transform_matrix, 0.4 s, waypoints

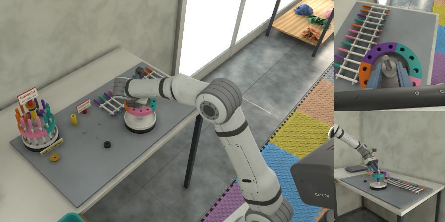R 700 1 147, 33 -55 -77, -86 -50 0, 28. Base. Camera -59 576 1033, 51 -49 -70, -64 -76 6
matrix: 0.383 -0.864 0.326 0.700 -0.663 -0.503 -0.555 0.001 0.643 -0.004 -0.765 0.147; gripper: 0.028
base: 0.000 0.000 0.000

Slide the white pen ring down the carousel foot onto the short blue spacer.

matrix: 0.388 -0.864 0.322 0.699 -0.664 -0.504 -0.552 0.001 0.639 0.001 -0.769 0.126; gripper: 0.023
